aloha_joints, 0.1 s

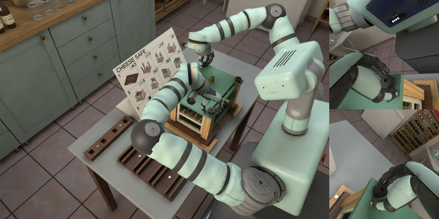R joints 137 59 -118 98 -120 127 -77, 521 -255 210, 1 0 -100, -12 -99 0, 34, tips 13 16 104, 19 63 105, 5 63 105. L joints 118 47 -80 106 -60 80 94, 354 -22 210, 0 2 -100, 76 65 1, 34, tips 13 -16 104, 20 -62 105, 5 -62 105. Torso joints 164. Base. Camera 127 565 917, 40 -52 -76, -79 -61 0
[2.066, 0.816, -1.397, 1.854, -1.054, 1.395, 1.647, 0.42, 0.013, -0.016, 0.104, 0.020, -0.062, 0.105, 0.005, -0.062, 0.105, 2.395, 1.024, -2.059, 1.702, -2.095, 2.222, -1.347, 0.42, 0.013, 0.016, 0.104, 0.019, 0.063, 0.105, 0.005, 0.063, 0.105, 0.164, 0.000, 0.000, 0.000]

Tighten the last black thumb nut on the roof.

[2.115, 0.953, -1.444, 2.051, -1.109, 1.026, 2.272, 0.42, 0.013, -0.016, 0.104, 0.020, -0.062, 0.105, 0.005, -0.062, 0.105, 2.433, 1.155, -2.041, 1.920, -2.188, 1.982, -1.533, 0.43, 0.013, 0.016, 0.104, 0.019, 0.063, 0.105, 0.006, 0.062, 0.105, 0.164, 0.000, 0.000, 0.000]
